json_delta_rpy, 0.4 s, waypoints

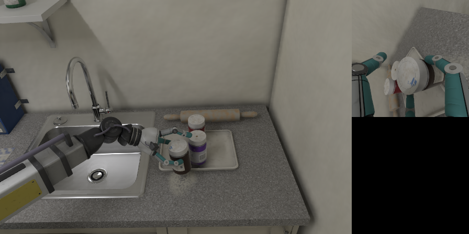R 459 -575 1045, 10 -89 -45, -4 45 -89, 87, tips 0 -64 146, 40 20 147, -40 22 147. Camera -250 -620 1717, 80 6 -60, 2 -100 -6

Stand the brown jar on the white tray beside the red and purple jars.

{"arm": {"position": {"x": 78.0, "y": 31.8, "z": -2.7}, "rotation": {"roll": 0.8, "pitch": 0.0, "yaw": -3.5}, "grip": 0.50, "thumb": {"thumb_x": 0.0, "thumb_y": 0.8, "thumb_z": 0.3}, "index": {"index_x": -13.6, "index_y": -4.4, "index_z": -2.1}, "middle": {"middle_x": 12.1, "middle_y": -3.8, "middle_z": -1.9}}}
